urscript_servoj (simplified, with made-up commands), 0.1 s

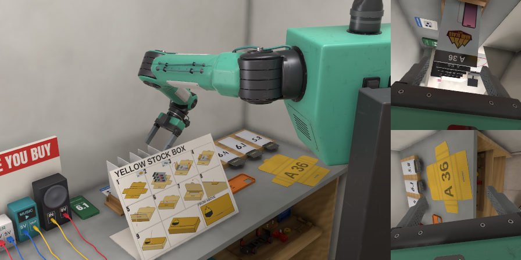R joints -17 6 -4 126 5 -66 -116, 468 -226 161, 67 9 -74, -61 -51 -61, 110. L joints 82 33 -119 64 78 -97 -24, 614 445 193, -36 61 -70, -86 -51 0, 95. Torso joints 895. Base. Camera -931 629 926, 90 -19 -40, -21 -98 -1
right: servoj([-0.2998, 0.0982, -0.0754, 2.2004, 0.0792, -1.1530, -2.0204])
right: rq_move(0)
left: servoj([1.4225, 0.5819, -2.0835, 1.1251, 1.3663, -1.6998, -0.4182])
left: rq_move(35)
set_torso([0.895])
set_base([0.000, 0.000, 0.0000])

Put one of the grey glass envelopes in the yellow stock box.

left: servoj([1.3924, 0.5678, -2.0785, 1.0907, 1.3591, -1.6787, -0.4234])
left: rq_move(39)
set_base([0.000, 0.000, -0.0003])
